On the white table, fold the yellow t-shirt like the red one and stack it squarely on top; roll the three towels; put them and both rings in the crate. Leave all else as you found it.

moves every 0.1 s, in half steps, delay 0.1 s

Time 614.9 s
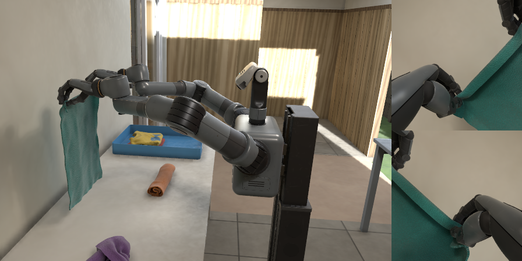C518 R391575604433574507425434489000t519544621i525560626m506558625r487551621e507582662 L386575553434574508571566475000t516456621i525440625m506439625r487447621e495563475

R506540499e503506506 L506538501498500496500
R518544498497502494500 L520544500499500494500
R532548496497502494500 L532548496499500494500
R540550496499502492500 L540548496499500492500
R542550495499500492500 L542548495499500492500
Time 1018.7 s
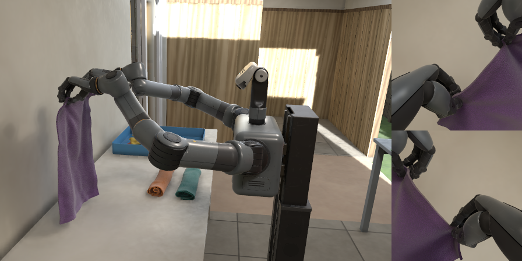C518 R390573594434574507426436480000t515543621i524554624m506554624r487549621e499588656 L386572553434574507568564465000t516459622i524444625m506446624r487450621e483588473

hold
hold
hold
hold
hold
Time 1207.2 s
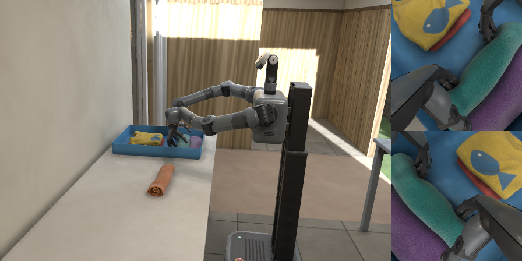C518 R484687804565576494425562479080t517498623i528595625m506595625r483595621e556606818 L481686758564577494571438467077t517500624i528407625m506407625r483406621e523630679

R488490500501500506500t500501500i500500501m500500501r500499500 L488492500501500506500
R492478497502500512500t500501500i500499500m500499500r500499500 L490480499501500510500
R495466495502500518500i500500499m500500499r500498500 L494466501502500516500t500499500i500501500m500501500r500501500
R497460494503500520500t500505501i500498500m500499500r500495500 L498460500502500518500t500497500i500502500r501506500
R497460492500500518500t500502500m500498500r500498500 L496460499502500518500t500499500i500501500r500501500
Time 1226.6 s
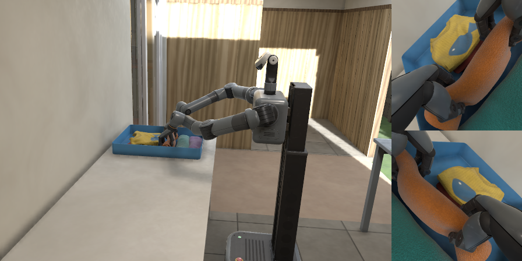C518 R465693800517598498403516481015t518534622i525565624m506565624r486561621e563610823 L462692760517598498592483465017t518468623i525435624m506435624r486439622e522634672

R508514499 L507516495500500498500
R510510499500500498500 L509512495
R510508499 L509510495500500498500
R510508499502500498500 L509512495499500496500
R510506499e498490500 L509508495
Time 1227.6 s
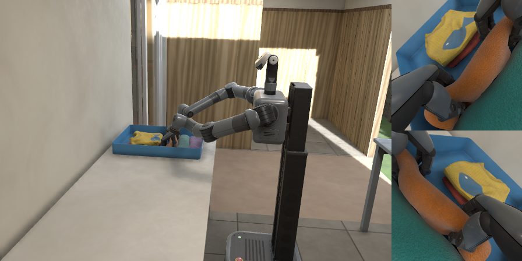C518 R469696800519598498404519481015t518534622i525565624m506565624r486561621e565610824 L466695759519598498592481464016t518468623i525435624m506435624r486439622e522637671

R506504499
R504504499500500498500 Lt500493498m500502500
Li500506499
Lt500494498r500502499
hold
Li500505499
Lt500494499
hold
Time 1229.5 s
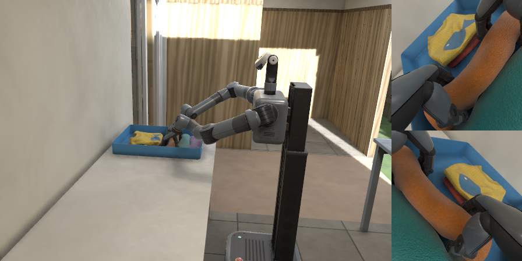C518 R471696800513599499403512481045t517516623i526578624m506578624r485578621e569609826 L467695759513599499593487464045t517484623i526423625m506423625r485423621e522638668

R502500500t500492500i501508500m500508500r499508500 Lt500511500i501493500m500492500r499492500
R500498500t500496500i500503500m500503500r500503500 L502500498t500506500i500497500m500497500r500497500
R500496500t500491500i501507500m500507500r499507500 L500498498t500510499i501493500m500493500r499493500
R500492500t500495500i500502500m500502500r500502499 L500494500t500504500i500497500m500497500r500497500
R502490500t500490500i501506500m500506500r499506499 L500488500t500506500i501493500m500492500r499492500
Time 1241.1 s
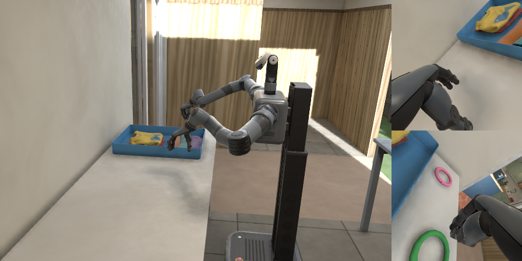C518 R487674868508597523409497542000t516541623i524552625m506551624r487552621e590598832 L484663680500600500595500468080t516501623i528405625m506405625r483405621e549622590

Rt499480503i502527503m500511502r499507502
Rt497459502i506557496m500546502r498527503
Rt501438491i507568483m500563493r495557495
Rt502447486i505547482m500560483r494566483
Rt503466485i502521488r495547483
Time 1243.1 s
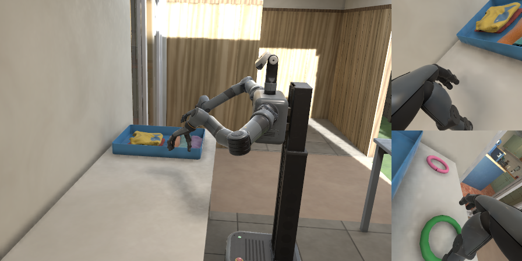C518 R496689874500600501417500556096t517471614i531622613m506624614r480622611e593601832 L484663679500600500595500468080t516501623i528405625m506405625r483405621e549622590

Rt500499500i500499501m500498501
R500498498t500501500i500498501m500498501
Rt500506503i500496502m500497502
Rt500499499i500500501m500500501
R500506500t500501501i500499501m500501500
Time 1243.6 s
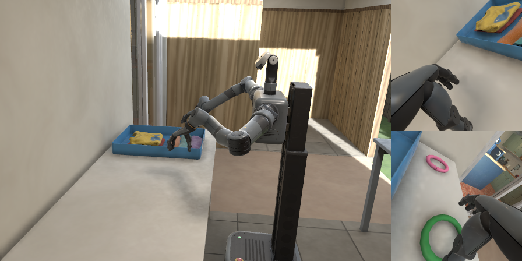C518 R496689874500600500418500557096t517474616i531620614m506622614r480622611e593601832 L484663679500600500595500468080t516501623i528405625m506405625r483405621e549622590

R500516500t500505502i500497501m500499500
R500522500t500497498i500501499m500500501
R502524500m500500501
R502522500t500494497
R500522500
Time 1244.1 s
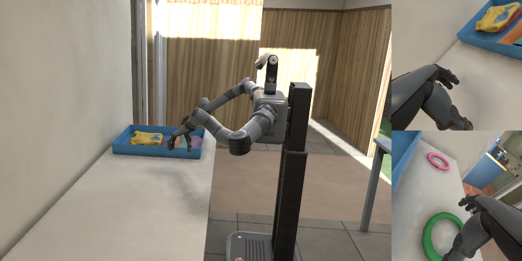C518 R496694874500600500418500557096t517474615i531620614m506622615r480622611e592603832 L484663679500600500595500468080t516501623i528405625m506405625r483405621e549622590

R500520500t500499500m500499500r500499501
R500520500t500504502i500498501m500497501
R500518500t500501500i500501500m500499500r500499501
R500518500t500503502i500498501m500499501
R500512500t500506504i500496502m500498501
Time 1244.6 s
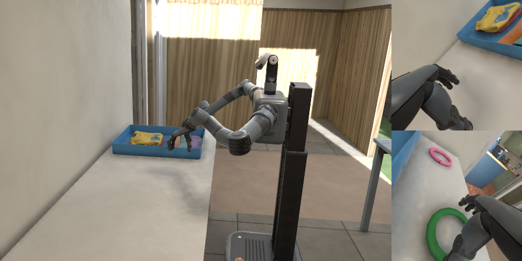C518 R496699874500600500418500557096t517473615i531620614m506620616r481621612e590606832 L484663679500600500595500468080t516501623i528405625m506405625r483405621e549622590

Rt500509504i500494502m500497501
Rt500507503i500496502
Rt500500498i500497503m500496503r501494504
Rt500498498
Rt500504502i500502500m500500502r500497502
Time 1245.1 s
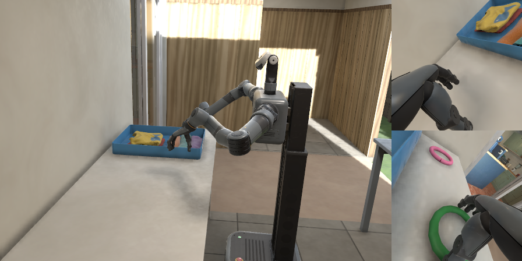C518 R496701874500600500418500557096t517481619i530615617m506617617r481620613e590607832 L484663679500600500595500468080t516501623i528405625m506405625r483405621e549622590

Rt500504502i500497502m500502499r501495503
Rt500505503i500496503r501495503
Rt500492496i499495503
Rt500497499i500497501m500497502r500497502
Rt500507502i500493502m500494502
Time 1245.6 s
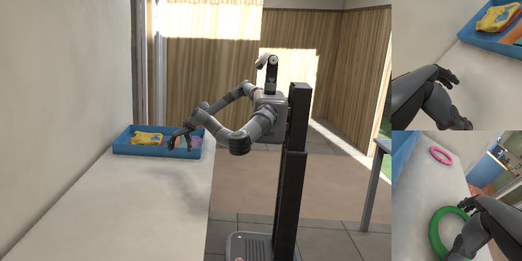C518 R496701874500600500418499557096t517481619i530614620m506618618r482612618e590607832 L484663679500600500595500468080t516501623i528405625m506405625r483405621e549622590

Rt500519506i500490503m500492503
Rt500519506i500490503
Rt500517505i499489504m500495502
Ri499488503m500494501r500499500
Rt501516504
Rt502516504
Rt502521504i499485505m500491503r500498501
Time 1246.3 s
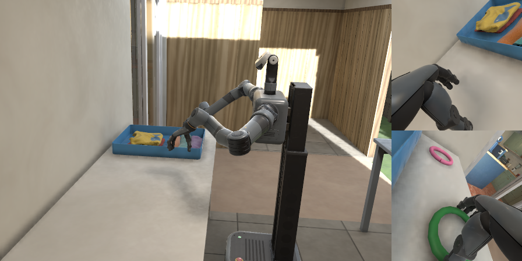C518 R496701874500600500418500557096t516481619i530611620m506613620r482609620e590607832 L484663679500600500595500468080t516501623i528405625m506405625r483405621e549622590

Rt502521505r500497501
hold
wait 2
R500494500
R502486500
R500480500
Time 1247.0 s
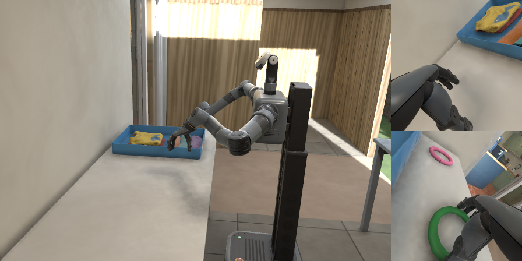C518 R496700874500600500418499557096t517483619i530611620m506613621r482607620e590607832 L484663679500600500595500468080t516501623i528405625m506405625r483405621e549622590

R500478500
R500476498i499483505
R500478498
R500486500
hold
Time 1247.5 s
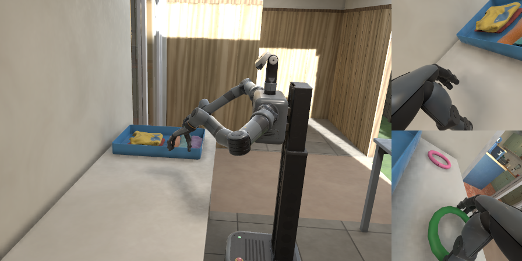C518 R496695874500600500418499557096t517483619i530611620m506613621r482607620e591604832 L484663679500600500595500468080t516501623i528405625m506405625r483405621e549622590

hold
hold
R501478494504496497500
R502458488509492493500
R504448483511492492500
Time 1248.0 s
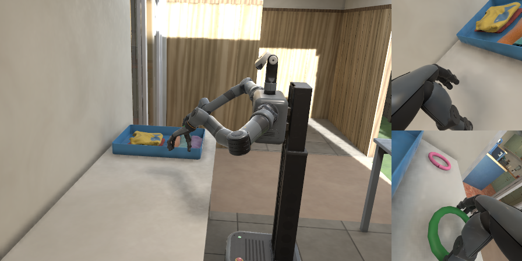C518 R496692873501600502417500555096t517483620i530611620m506613621r482607620e592603832 L484663680500600500595500468080t516501623i528405625m506405625r483405621e549622590

R504448483509492493500
R504448485509490493500
R502452482511490494500
R501462466515488494500
R501472447522484495500
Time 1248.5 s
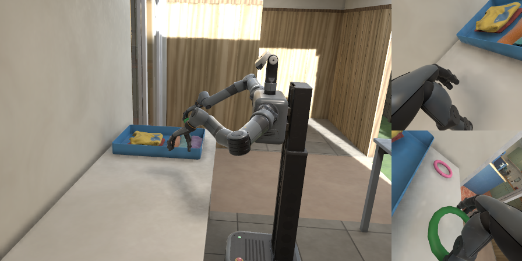C518 R497679869506599513412499548096t517483620i530611620m506613621r482607620e597596832 L484663679500600500595500468080t516501623i528405625m506405625r483405621e549622590

R500478436524482495500t501518504m500491502r500498501
R502480435524482495500
R502482437522482495500r500495501
R502482439522482495500
R502480437522482495500
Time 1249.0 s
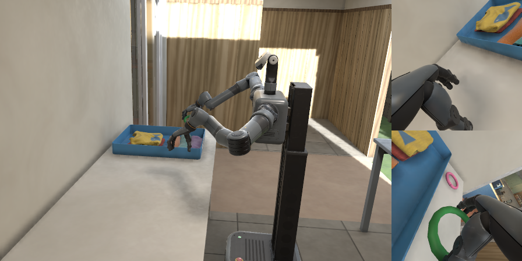C518 R497673853506593535405495532096t517483620i530611621m506613621r482605621e601593831 L484663679500600500595500468080t516501623i528405625m506405625r483405621e549622590

R502482437524482495500i499483505m500492502r500499501
R502496439523484493500
R502508441523488491500
R503514443525490491500i499482505r500497501e470516502
R503516443525490489500
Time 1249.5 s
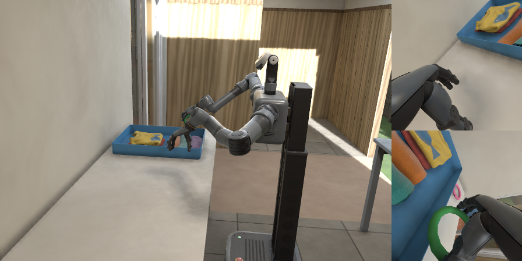C518 R498671837505583556401495516096t518483620i530611621m506613621r482606621e600594832 L484663679500600500595500468080t516501623i528405625m506405625r483405621e549622590

R501514443525490489500
R503514447523492491500
R504508467515494494500
R502502488506498497500
hold
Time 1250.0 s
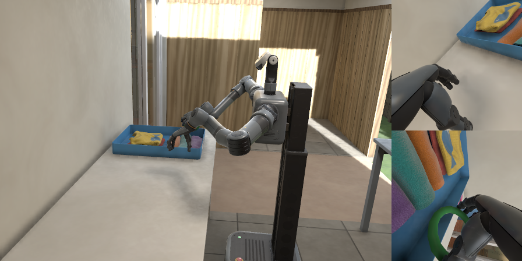C518 R498673826506571571400500509096t518483620i530611621m506613621r482605622e592599832 L484663679500600500595500468080t516501623i528405625m506405625r483405621e549623590

Rt499518504i499482505
R500500500500500498500
R504508501503494492500
R510516501504486485500
R512522502506484483500
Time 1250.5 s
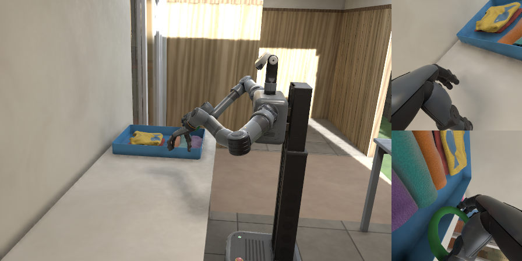C518 R499674826507569572400504506096t517482619i530611621m506613622r482605622e591600832 L484663679500600500595500468080t516501623i528405625m506405625r483405621e549623590

R512522502506484481500
R512522500506482481500
R512522500506484481500
R510526501502486484500
R508530501500490488500
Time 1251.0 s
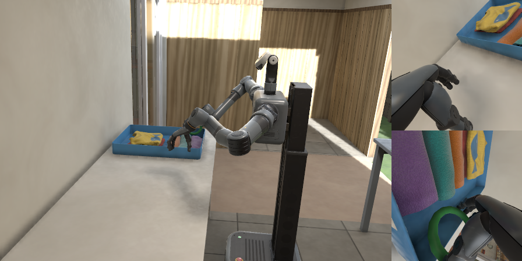C518 R502680827507564576403521491096t517482620i530611621m506613621r482605622e592600832 L484663679500600500595500468080t516501623i528405625m506405625r483405621e549623590

R506532499499492490500t499518504i499482505m500493501r500498501
R504530499499492490500
R504524499
R502518500t501523505i499484505m500489503
R502514500
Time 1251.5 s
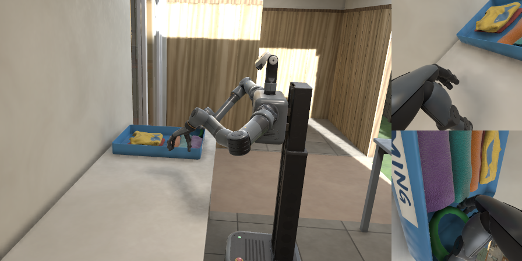C518 R504688827507564576405529484096t516483620i530611621m506613621r482606622e591602832 L484663679500600500595500468080t516501623i528405625m506405625r483405621e549623590

R502514500498500500500
R502514500490500501500t502525505i499484505m500489503
R500514500480500503500
R500514500476500505500i499484506m500488503
R500516500476498505500i499485505
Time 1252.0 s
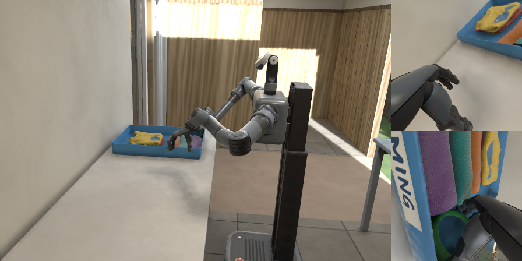C518 R504690826507570571405527482096t511485620i529606623m506609624r482605622e591602832 L484662679500600500595500468080t516501623i528405625m506405625r483405621e549623590

R502516502482500502500t506519504i499488503m500493501
Rt506521505i499488503m500492502
Rt505522505i499490503m500491502
Ri499491500m500488500r500501499
Rt505517505i500496499m500490500
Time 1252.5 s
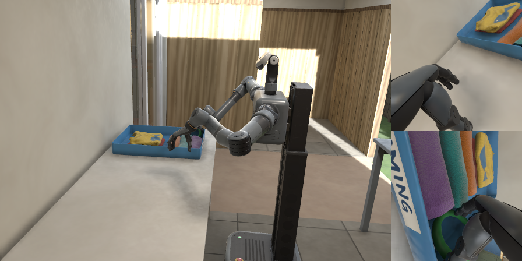C518 R504690824504577564405523479094t511489622i528595627m506605625r482604622e594600832 L484662679500600500595500468080t516501623i528405625m506405625r483405621e549623590

Rt505513504i500497499m500493500r500502499
Rt505511503m500499500
Rt505510503i500497500
R499514510t505508503i500498500m500501500
R499504510t505508503i500499500
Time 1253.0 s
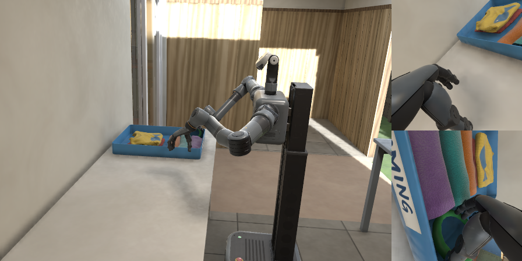C518 R504690824504577564405523479092t512488622i528597625m506596625r482605621e594600832 L484662679500600500595500468080t516501623i528405625m506405625r483405621e549623590

R497492508t504507502
R496480503t502504501
R496474497r500501500
R493468493496502503500t500495499i501507500m500506500r500499500
R491464493492504503500t500493498i501508499m500508500r500499500
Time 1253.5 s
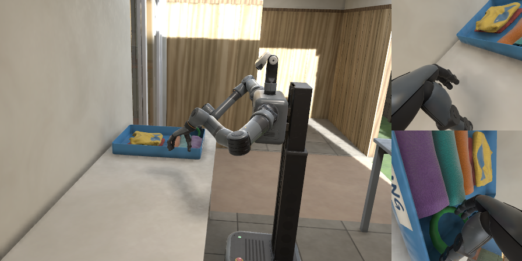C518 R503686825506577563405523480085t517495624i528596625m506597625r482606621e595598832 L484662679500600500595500468080t516501623i528405625m506405625r483405621e549623590

R494476497m500507500
R498492498498500500500i500502500
Rt500499500
hold
hold
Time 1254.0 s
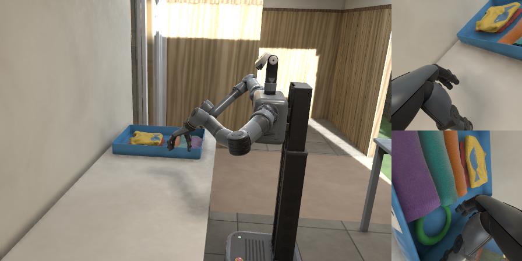C518 R501682824505579561404522480096t517488622i529604624m506605625r482605621e596596832 L484662679500600500595500468080t516501623i528405625m506405625r483405621e549623590

hold
R500500500
hold
R496492501496502503500t500497499i500503499m500503499r500503499
R486478500487506506500
R478466501481510509500t500496498i500504498m500504498r500504498
R476462501479512509500t500496498i500504498m500504498r500504498
R474466505477512509500t500496498i501505498m500505498r499505498
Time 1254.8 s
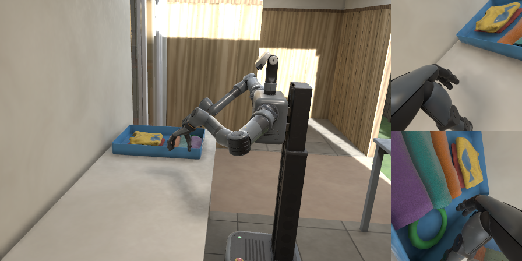C518 R499678824505584554403517483096t517485621i529607623m506608624r482608620e597595832 L484663679500600500595500468080t516501623i528405625m506405625r483405621e549623590

R471470510475516509500t500496498i500504498r500504498
R468476514475518507500t500490496i500502498m500504498r500505497
R464478515475518507500t500489495i500503498m500503498
R466480515475518507500t500497498i501505497m500505497r500504497
R466478515475518507500r500503498
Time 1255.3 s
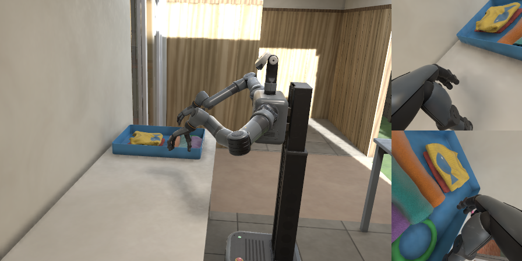C518 R491671826505594533400507495096t517475617i530613620m506614621r481615616e596593831 L484662679500600500595500468080t516501623i528405625m506405625r483405621e549623590

R466478515475518507500t500503501i500500499m500501500r500501500
R468480514475518507500t500498499i500503498m500503498r500503498
R468480514475518507500t500495497i501505496m500505496r500505497
R466478515477518507500
R474482514481514507500t500496498
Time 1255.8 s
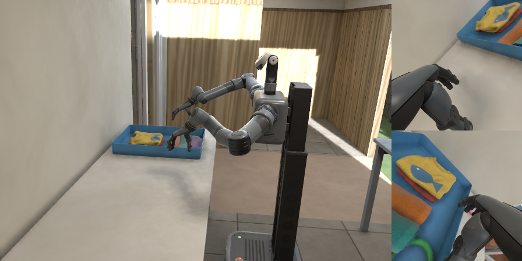C518 R481666829503600509401502511096t517475616i530618616m506620617r481619613e592594831 L484663679500600500595500468080t516501623i528405625m506405625r483405621e549623590

R487492506
hold
R500498500500500500500
hold
R500500500
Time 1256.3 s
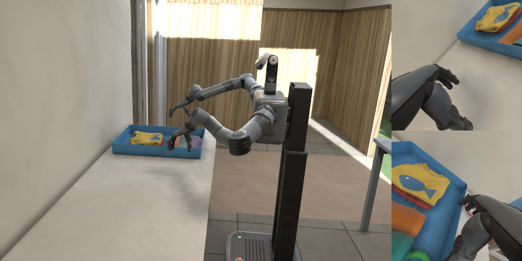C518 R478664830500600500401500517096t517472615i531621614m506622615r480622612e590595831 L484663679500600500595500468080t516501623i528405625m506405625r483405621e549623590

B500500498
B500500491
B500500481
R502500502 B500500469
R503500504 L501498504 B500500458
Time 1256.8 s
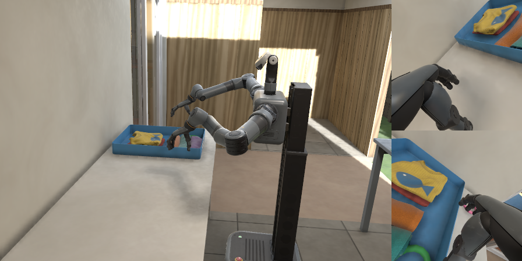C518 R482663835500600500402500520096t517471614i531621614m506622615r480622612e593595832 L483663684500600500594500465080t516501623i528405625m506405625r483405621e547623592

B500500449
R503500503 B500500442
L501500502 B500500436
B500500429
R503500501500502500500 B500500424
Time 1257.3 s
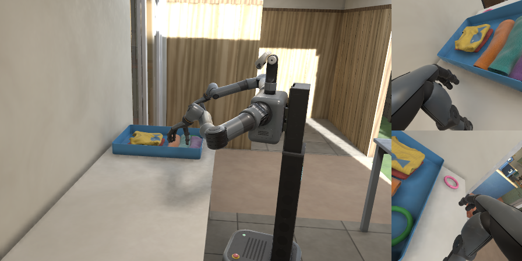C518 R508664857500600500407500538096t517471614i531621614m506622615r480622612e618595833 L482662708500600500586500449080t516501623i528405625m506405625r483405621e526623607

B500500420
B500500418
B500500418
B500500419
B500500422
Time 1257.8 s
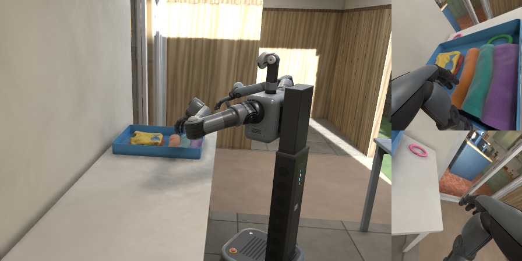C518 R564664883500600500425500566096t517471614i531621614m506622615r480622612e656595827 L491662751500600500565500424080t516501623i528405625m506405625r483405621e502623637

B500500426
B500500432
B500500438
B500500446
R497500498 B500500455
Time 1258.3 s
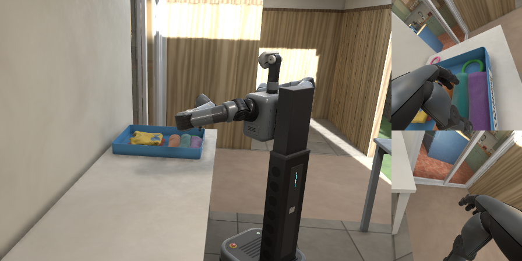C518 R611664891500600500444500583096t517471614i531621614m506622615r480622612e688595811 L507662781500600500543500410080t516501623i528405625m506405625r483405621e489623669

L498500499 B500500465
B500500475
R497498501 L497500498 B500500485
R496498500500498500500 L498500496 B502500494
B510500500
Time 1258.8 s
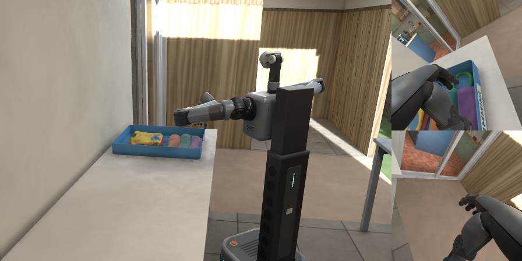C518 R630664890500600500453500588096t517471614i531621614m506622615r480622612e700595802 L516662792500600500534500406080t516501623i528405625m506405625r483405621e486623685

R497500501 B523500501
B538500501
B549500500
B557500500
B560500499
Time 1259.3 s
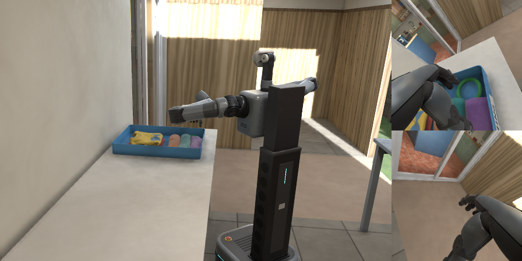C518 R621664905500600500452500588096t517471614i531621614m506622615r480622612e693595815 L506662806500600500534500406080t516501623i528405625m506405625r483405621e478623697

B559500499
B553500499
B545500500
B533500500
B519500500
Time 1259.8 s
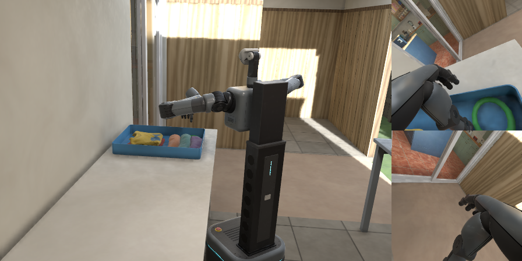C518 R606664930500600499453501588096t517471614i531621614m506622615r480622612e678595840 L492663832500600499534499406080t516501623i528405625m506405625r483405621e463623723

B506500502
B500500508
B499500518
B500500530
R493502503 L494504501 B500500541
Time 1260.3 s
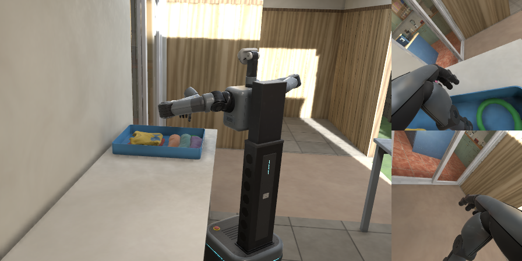C518 R600663932500600500450500587096t517471614i531621614m506622615r480622612e673595846 L488662830500600500537500407080t516501623i528405625m506405625r483405621e461623725

B500500550
R497498498 B500500557
L501498496 B500500563
R498500499 B500500569
L497500500 B500500575
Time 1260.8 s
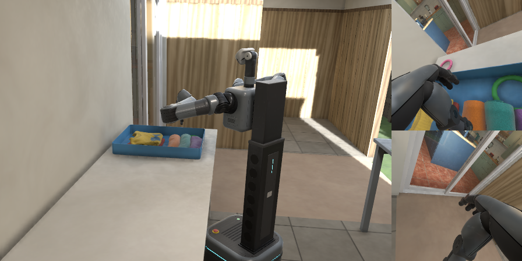C518 R566663931500600500435500576096t517471614i531621614m506622615r480622612e653595860 L474662811500600500553500415080t516501623i528405625m506405625r483405621e467622700

R497500500 B500500579
B500500581
B500500582
B500500581
L502500499 B500500581
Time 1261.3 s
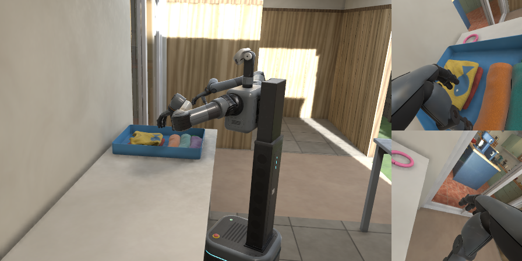C518 R508664913500600500415500552096t517471614i531621614m506622615r480622612e617595873 L459662770500600500577500436080t516501623i528405625m506405625r483405621e486622667

B500500577
B500500573
B500500567
B500500561
R502500501 B500500553
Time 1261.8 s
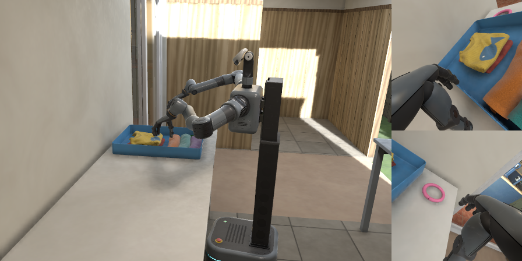C518 R465664885500600500404500527096t517471614i531621614m506622615r480622612e580595875 L457663734500600500591500459080t516501623i528405625m506405625r483405621e512622641

L500500502 B500500544
R502500502 B500500534
R503500504 L501498504 B500500524
B500500514
R502500504 L500500504
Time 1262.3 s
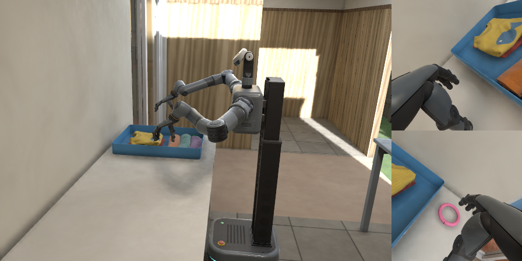C518 R448664867500600500401500513096t517471614i531621614m506622615r480622612e561595872 L460662716500600500596500472080t516501623i528405625m506405625r483405621e528622630

hold
hold
hold
hold
R472512507500506500500
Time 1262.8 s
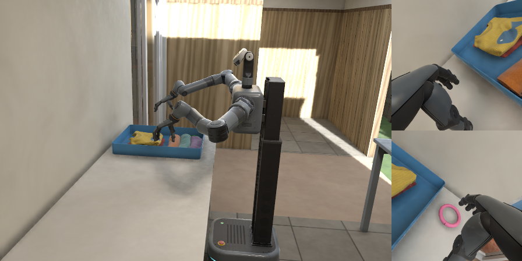C518 R447664867500600500401500513096t517471614i531621614m506622615r480622612e560595872 L460663716500600500596500472080t516501623i528405625m506405625r483405621e529623630

R445524513500510500500
R433530514500512500500
R433530514500514500500
R433528514500514502500
R435526514500512502500
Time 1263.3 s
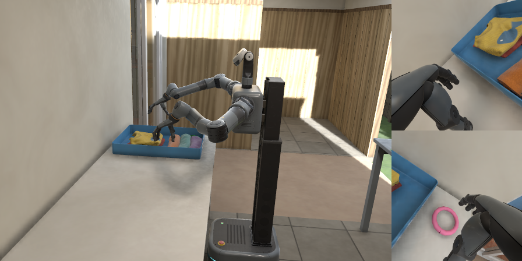C518 R433670870501600499403501523096t517471614i531621614m506622615r480622612e548602870 L460663716500600500596500472080t516501623i528405625m506405625r483405621e529623630

R435526514502512502500
R435530514502512500500
R451536510502510500500
R470540507500506502500
R482540506500504502500e476520480
